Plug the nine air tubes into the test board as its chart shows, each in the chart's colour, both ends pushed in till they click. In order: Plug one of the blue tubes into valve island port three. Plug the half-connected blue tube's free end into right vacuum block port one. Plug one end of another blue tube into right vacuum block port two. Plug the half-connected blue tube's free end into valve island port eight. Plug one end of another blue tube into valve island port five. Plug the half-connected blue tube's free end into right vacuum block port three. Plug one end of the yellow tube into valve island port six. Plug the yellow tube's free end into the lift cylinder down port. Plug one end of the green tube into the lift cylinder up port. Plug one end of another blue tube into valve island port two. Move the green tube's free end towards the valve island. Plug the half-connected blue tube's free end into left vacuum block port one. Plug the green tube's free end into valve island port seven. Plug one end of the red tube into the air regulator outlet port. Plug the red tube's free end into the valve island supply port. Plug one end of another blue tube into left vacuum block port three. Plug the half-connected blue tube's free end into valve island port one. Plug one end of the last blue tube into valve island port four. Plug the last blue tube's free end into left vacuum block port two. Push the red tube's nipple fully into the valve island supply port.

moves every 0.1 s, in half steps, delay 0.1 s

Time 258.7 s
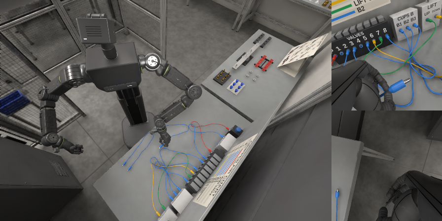C563 R368757308592536513471588463010t514523591i514555592m506537562r492534555l482533550e318705384 L504768320474593474418493556000t515468590i516455592m506463554r491465549l482466544e549695386

L647484540512432519500t501494497i501507496e539452564
L648494541510432520500t501493497e532456562
L650500540507432520500t501492496i502508495e527460559
L650504540506432522500t501495497i501505497r500500499l500499499e521462553
L648508539506432522500t501496498
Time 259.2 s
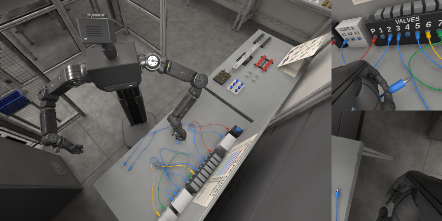C563 R369757308592536513471588463010t514523591i514555592m506537562r492534555l482533550e318705384 L534766327475592469403477511000t515468590i516455592m506463553r491464548l481465543e557686399

L648510536503432521500t501495497
L648514536500432521500t501494497i501506497l501500500
L648518533498432521500t501493497i502507496
L647522531495432521500t501492496i502508495
L642528525493434519500
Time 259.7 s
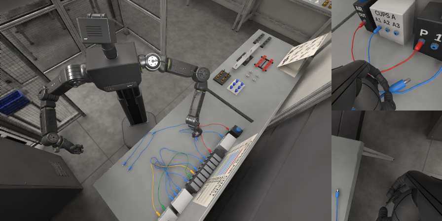C563 R369757308592536513471588463010t514523591i514555592m506537562r492534555l482533550e318705384 L564769334477588458414462466000t515468590i518455592m506463553r491464547l482465542e560681406

L634532517492436518500
L614534504494446514500
L591532493494458511500t501492496
L569528484497474506500
L549522477497486503500
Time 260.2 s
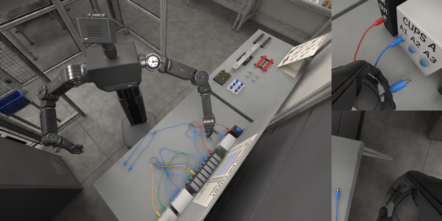C563 R369757308592536513471588463010t514523591i514555592m506537562r492534555l482533550e318705384 L589775335485584447439450439000t515468590i517455592m506463553r491464547l482465542e558685403

L529514482e485518460
hold
L504502496500500497500
L500500500t500494497i500506497m500499499
Lt500496498i499504498
